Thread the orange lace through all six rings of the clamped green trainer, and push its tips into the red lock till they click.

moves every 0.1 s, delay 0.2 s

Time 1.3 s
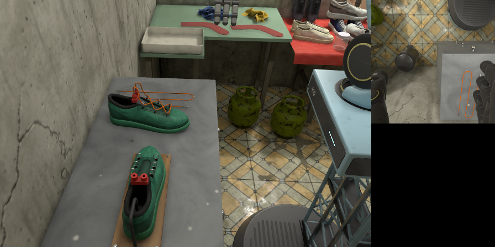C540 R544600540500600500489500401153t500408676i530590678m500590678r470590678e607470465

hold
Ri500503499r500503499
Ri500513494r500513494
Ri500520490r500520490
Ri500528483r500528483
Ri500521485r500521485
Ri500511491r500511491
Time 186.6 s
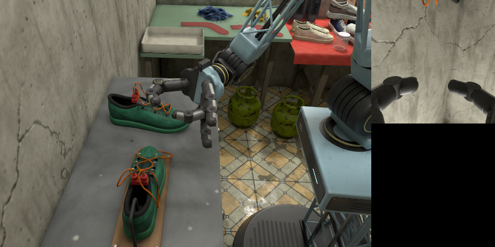C540 R494594384432500426574500432048t500464658i530621660m500535660r470624657e602496414

hold
hold
R500500500
hold
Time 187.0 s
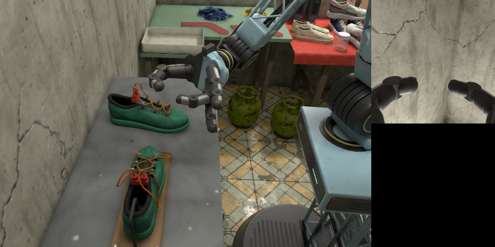C540 R495590385432500426574500432048t500463658i530621660m500535660r470624657e605495415

hold
hold
hold
hold
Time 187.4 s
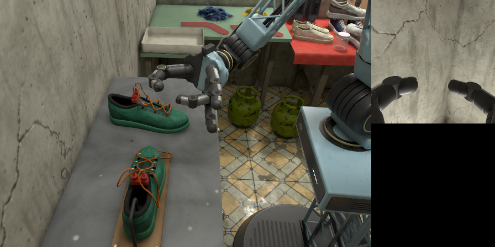C540 R495590385432500426574500432048t500463658i530621660m500535660r470624657e605495415

hold
hold
hold
hold
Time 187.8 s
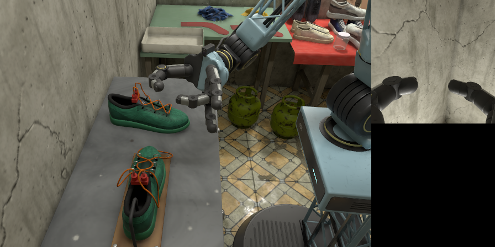C540 R495590385432500426574500432048t500463658i530621660m500535660r470624657e605495415

hold
hold
hold
hold
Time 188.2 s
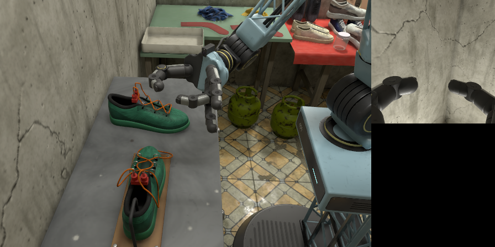C540 R495590385432500426574500432048t500463658i530621660m500535660r470624657e605495415

done
